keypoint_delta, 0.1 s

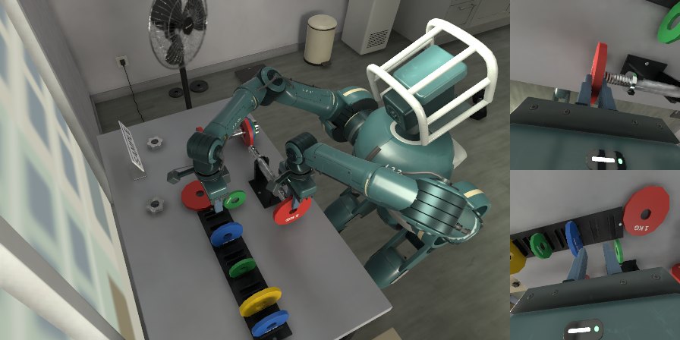R -100 738 528, 4 100 2, -44 0 90, 30. L 110 765 551, 0 100 0, -44 0 90, 13. Base. Camera 1732, 0 75 66, 100 -1 0

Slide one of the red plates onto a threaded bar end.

R501500500 L496497508506500488494500512 B500500500
